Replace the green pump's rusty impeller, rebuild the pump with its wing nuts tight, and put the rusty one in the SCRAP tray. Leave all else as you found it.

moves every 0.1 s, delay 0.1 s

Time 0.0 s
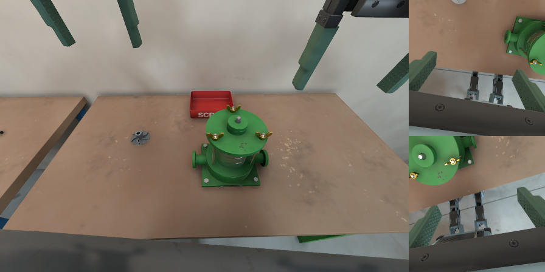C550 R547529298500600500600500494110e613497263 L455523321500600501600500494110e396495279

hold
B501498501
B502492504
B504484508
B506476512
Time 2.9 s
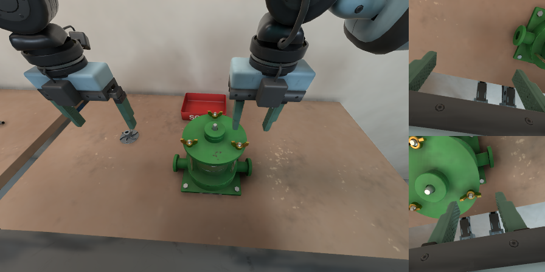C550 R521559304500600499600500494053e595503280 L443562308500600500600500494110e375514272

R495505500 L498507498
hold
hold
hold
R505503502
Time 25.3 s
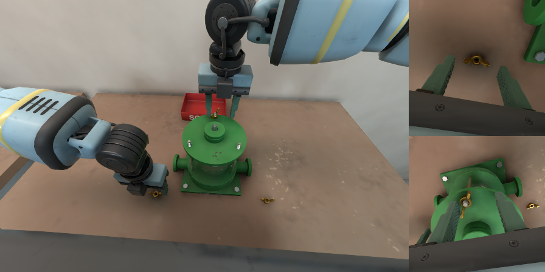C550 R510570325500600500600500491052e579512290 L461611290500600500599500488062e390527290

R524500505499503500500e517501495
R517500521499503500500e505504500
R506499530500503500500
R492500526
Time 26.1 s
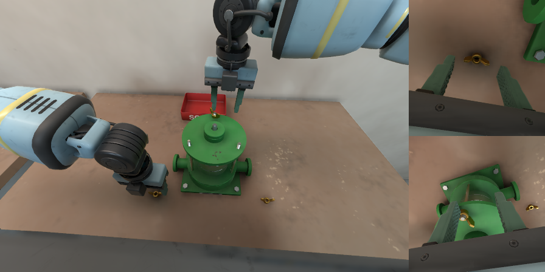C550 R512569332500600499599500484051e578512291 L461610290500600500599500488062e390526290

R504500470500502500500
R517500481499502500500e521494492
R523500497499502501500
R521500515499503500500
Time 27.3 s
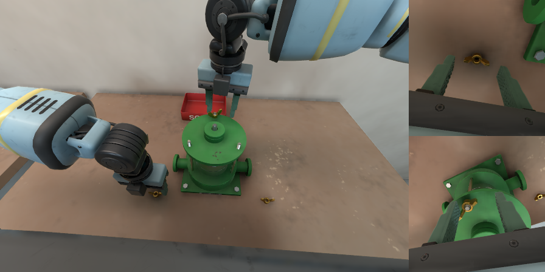C550 R509569327500600500596500473052e578511290 L461610290500600500599500488062e390527290

R522499490500502500500e523497492
R524500509499502500500
R519500523499503500500
R504500528500503500500
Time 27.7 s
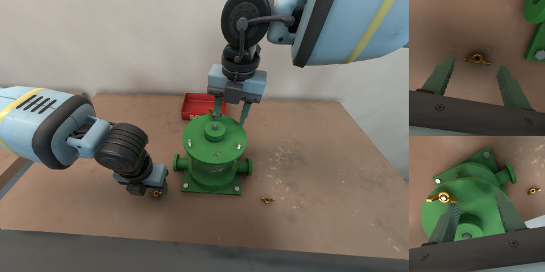C550 R516569323500600500596500470052e585509288 L461610290500600500599500488062e390527290

R490500525501503500500
R479500509500502500500
R476499494500503500500
R481499479
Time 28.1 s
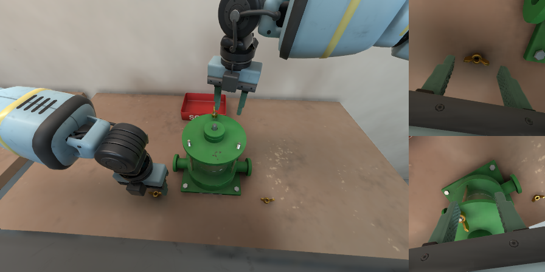C550 R514569331500600500594500467051e580511290 L461610290500600500599500488062e390526290

R490500470501502500500e504490495
R505500472500502500500e515490492
R519499484500503500500
R524500502
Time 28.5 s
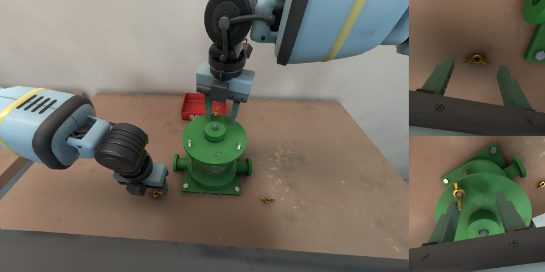C550 R510569321500600501593500463053e581508289 L461610290500600500599500488062e390527290

R522500517499502500500
R510500526499503500500
R498500528500503500500
R484500515501503500500
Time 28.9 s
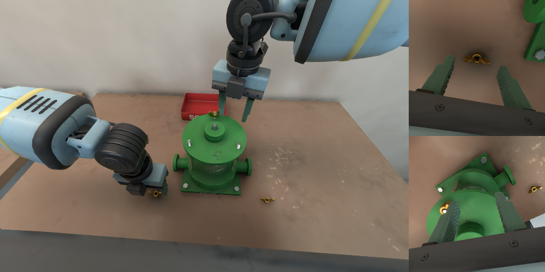C550 R517569326500600500592500460052e585510288 L461610290500600500599500488062e390527290

R477500501
R482499497500501500500
R492500498500501500500
hold
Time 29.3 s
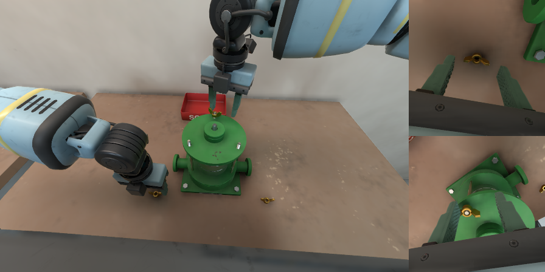C550 R511569330500600500590500457052e578510290 L461610290500600500599500488062e390527290

hold
hold
hold
R494501504500501500500
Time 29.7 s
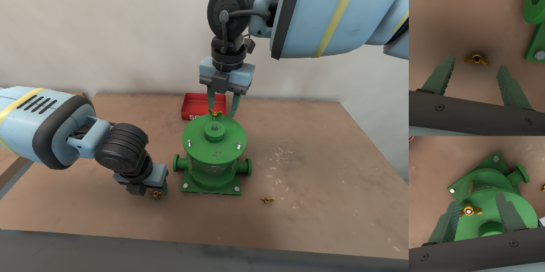C550 R510569329500600500590500456052e577510290 L461610290500600500599500488062e390527290

R489502506
R489503500500502500500
R492504493500503500472
R496503493
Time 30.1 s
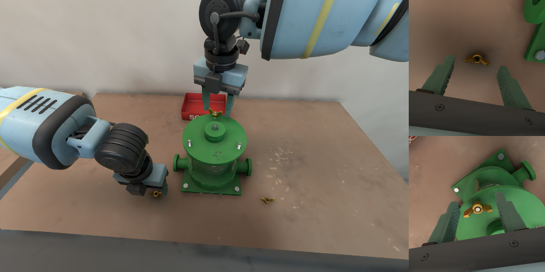C550 R507570330500600500589500454052e574511291 L461610290500600500599500488062e390527290

hold
hold
R500500499
hold
R500501499500496500500
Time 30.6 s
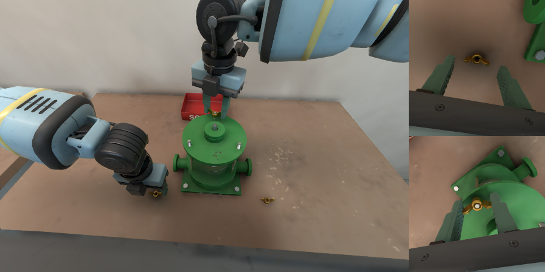C550 R506570329500600500588500453039e574511291 L461610290500600500599500488062e390527290

R500501499500477500500e499501501
R500500499500456500500
R500500499500446500500
R500498498499448500500
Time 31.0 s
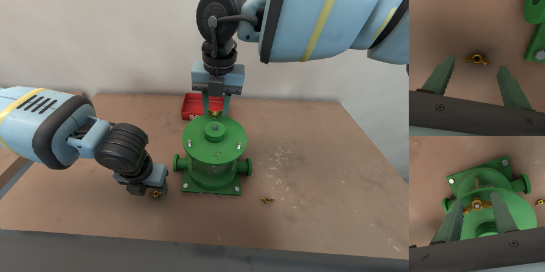C550 R506570329500600500600500494039e574512291 L461610290500600500599500488062e390527290

R500496499500465500500
R501493499500484499500e499497499
R501491499500494499500e498493498
R501490499
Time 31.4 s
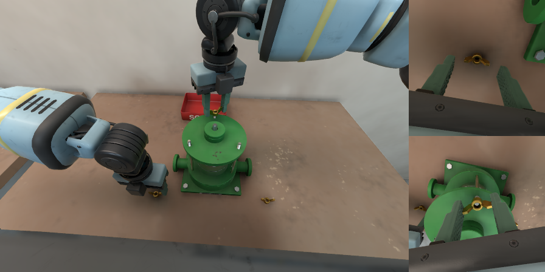C550 R506568329500600500593500536039e575514292 L461610290500600500599500488062e390526290

R501489499499499500500
R500490500
R499494500
R499498500
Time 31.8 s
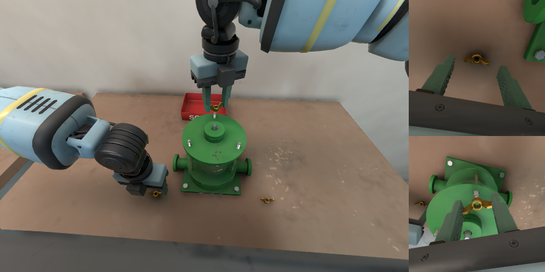C550 R506564328500600500593500538039e574512291 L461610290500600500599500488062e390527290

hold
hold
R507498499 L501494501500500500516
R516497497500501500500 L502486501
R530498493500503500500 L505474502
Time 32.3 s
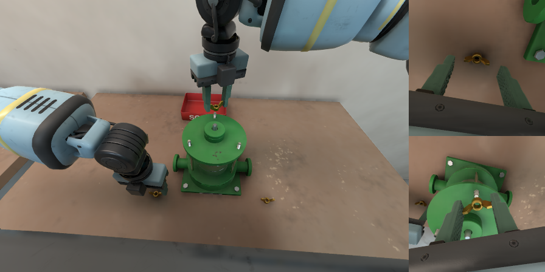C550 R507564328500600500593500538039e575512291 L461609290500600500599500488067e390526290

R542501490500505500500 L507463504
R548507487500507500500e547501484 L509455506500499500500
R549515484500509500500e547505482 L510452507
R546524483499510500500e546511481 L512451509
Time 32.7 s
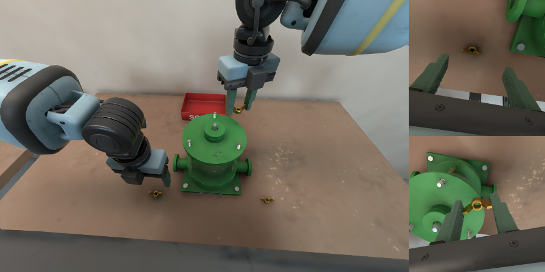C550 R525565324500600500596500530039e596512285 L464592292500600500599500488078e390516287

R543531482499511500500e542515481 L513451511
R538536483500511500500e535515482 L516453514500499500500
R534541483500511500500 L519455515
R530544484499511500500 L523458518500499500500e524480503
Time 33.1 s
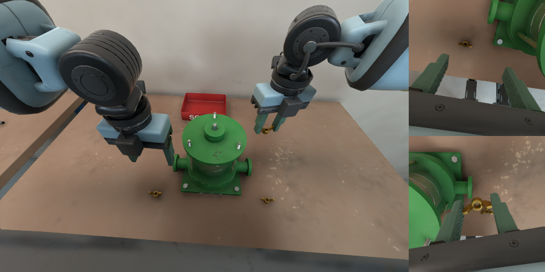C550 R542577317500600500599500516039e609517278 L470573296500600500599500489078e394508286

R527547485499512500500 L527463521500498500500e529481505
R522549487500511500500 L533472522500498500500e535485508
R518549488500510500500 L538482522500498500500e541490511
R513547491500509500500 L543493519
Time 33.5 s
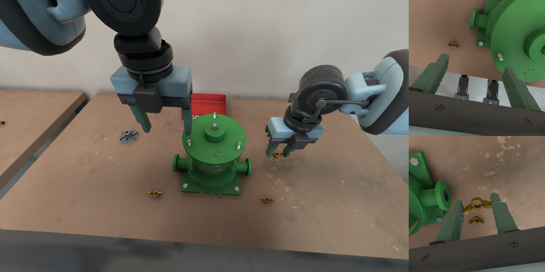C550 R553597310500600500600500499039e619527273 L481557305500600500600500491078e406500288

R508541495500507500500 L546502515501498500500
R504530498500504500500 L541509509
R502519499501502500500 L532510504
R500512500 L519511501
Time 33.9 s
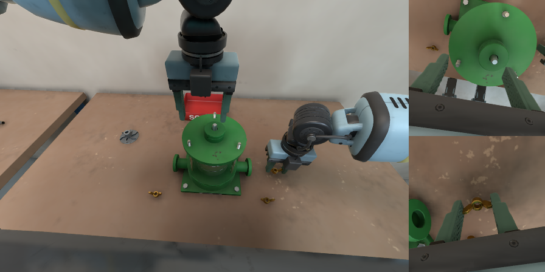C550 R557615307500600499599500489039e621535271 L500557311500600500600500494078e425500294

R500510500 L509511500e509502502
hold
R499502500 L500502500
hold
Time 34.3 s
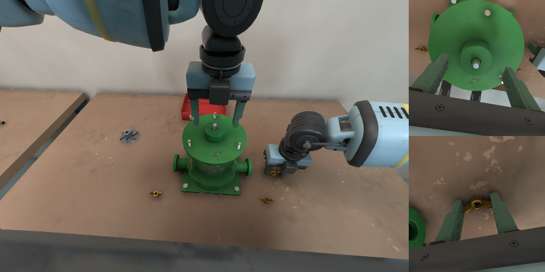C550 R558619308500600500599500488039e621537272 L506561311500600500600500494078e430501295

hold
hold
hold
R500500500500500500523 L500506500500500500489
R500499500 L500512500
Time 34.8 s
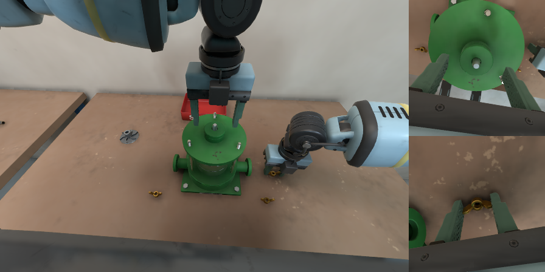C550 R557619308500600500599500488039e621537272 L505561311500600500600500494078e430502295

L500515501
R500497500 L500514500
R500492500 L500513500
R500487500 L500511500500500500469
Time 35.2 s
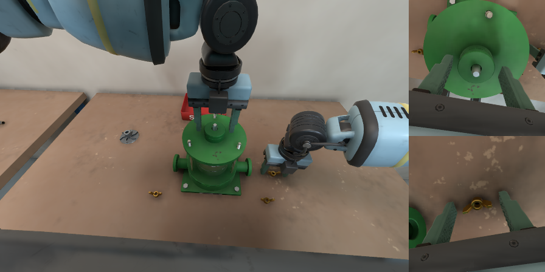C550 R557618307500600500599500488062e622537272 L505567311500600500600500494067e430505297

R500484500 L500507500
R500484500e501490498 L500503500
R500490500 L500503500
hold
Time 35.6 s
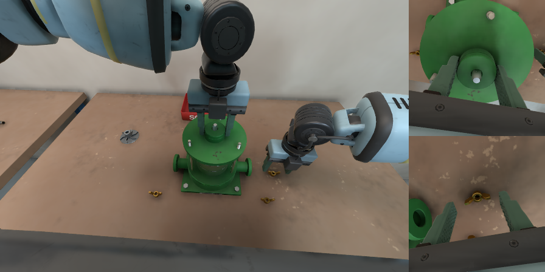C550 R557612308500600501599500488062e622533271 L505569312500600500600500494052e430506297

L500498500
L500491500
L500476500e500488494
L501461500e501482491
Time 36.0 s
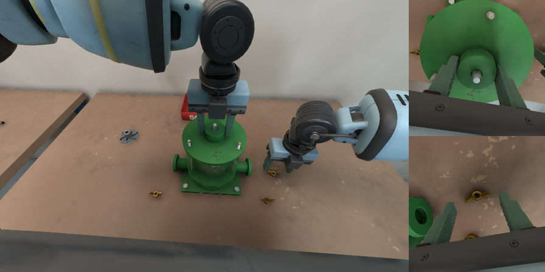C550 R557611307500600500599500488062e622533271 L505569311500600500600500494052e430505297

L501459499e501482491
L501463500e501487493
L500477500e501493496
Le500496498
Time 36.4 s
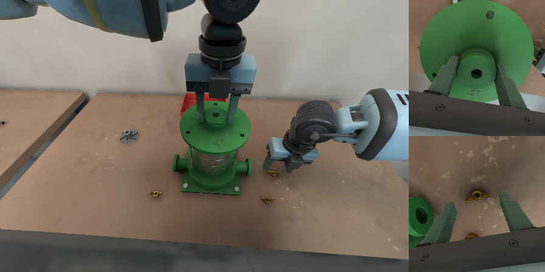C550 R557611308500600500599500488062e622533271 L505556311500600500600500494052e430500294

hold
hold
hold
hold
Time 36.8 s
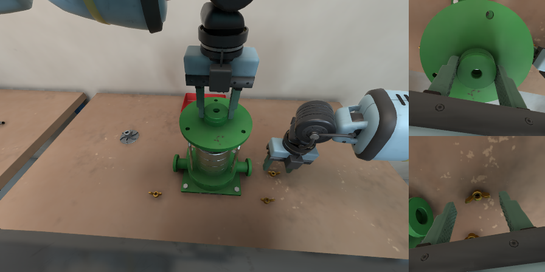C550 R557612308500600500599500488062e622533271 L505555311500600500600500494052e430499294

R500500499
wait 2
R497494499500500500490 L494492500
R494487499 L485489501
R488476500 L470486503e474496494
R483466500500499500500 L458487504e463498492
